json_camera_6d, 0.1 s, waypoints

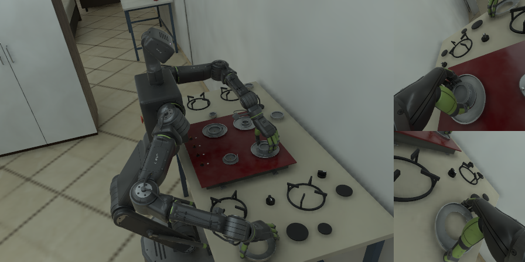R 208 392 1116, 13 81 57, 77 -44 45, 96, tips 16 -23 118, 21 115 119, 4 115 121, -13 110 120, -28 105 102. L 308 71 1463, 12 82 56, -62 -38 69, 53, tips 16 -13 124, 21 -80 126, 4 -81 125, -12 -75 121, -27 -77 109. Base. Camera 983, -11 -82 -56
{"right": {"position": [0.208, 0.392, 1.116], "rotation": [-0.619, -0.384, 0.685, 0.774, -0.443, 0.452], "gripper": 0.096, "thumb": [0.016, -0.023, 0.118], "index": [0.021, 0.115, 0.119], "middle": [0.004, 0.115, 0.121], "ring": [-0.013, 0.110, 0.120], "little": [-0.028, 0.105, 0.102]}, "left": {"position": [0.308, 0.071, 1.463], "rotation": [-0.777, 0.430, -0.460, -0.618, -0.376, 0.691], "gripper": 0.053, "thumb": [0.016, -0.013, 0.124], "index": [0.021, -0.080, 0.126], "middle": [0.004, -0.081, 0.125], "ring": [-0.012, -0.075, 0.121], "little": [-0.027, -0.077, 0.109]}, "base": [0.000, 0.000, 0.000]}

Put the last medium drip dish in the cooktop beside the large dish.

{"right": {"position": [0.195, 0.319, 1.131], "rotation": [-0.732, -0.306, 0.608, 0.668, -0.497, 0.554], "gripper": 0.096, "thumb": [0.013, -0.009, 0.122], "index": [0.021, 0.102, 0.124], "middle": [0.004, 0.108, 0.122], "ring": [-0.012, 0.105, 0.122], "little": [-0.028, 0.106, 0.102]}, "left": {"position": [0.305, 0.061, 1.458], "rotation": [-0.778, 0.423, -0.465, -0.619, -0.383, 0.686], "gripper": 0.063, "thumb": [0.015, -0.007, 0.125], "index": [0.021, -0.086, 0.126], "middle": [0.004, -0.087, 0.126], "ring": [-0.012, -0.081, 0.121], "little": [-0.027, -0.083, 0.109]}, "base": [0.000, 0.000, 0.000]}
